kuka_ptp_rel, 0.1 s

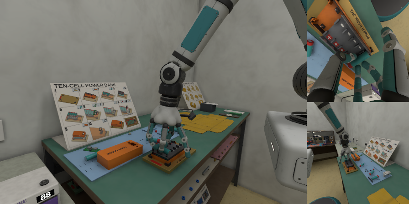R joints -10 17 131 6 26 -77, 462 86 65, 9 6 -99, 12 99 7, 21, tips 0 -19 147, 89 -29 145, 10 15 146, -11 15 146, -89 -29 145. Torso joints 647. Base. Camera 221 526 305, 53 -83 -16, -84 -54 3

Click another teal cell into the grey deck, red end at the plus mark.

GRIP(25.0)
SET_index({index_x 9.8, index_y -3.0, index_z -4.6})
SET_little({little_x -9.4, little_y -2.5, little_z -5.0})
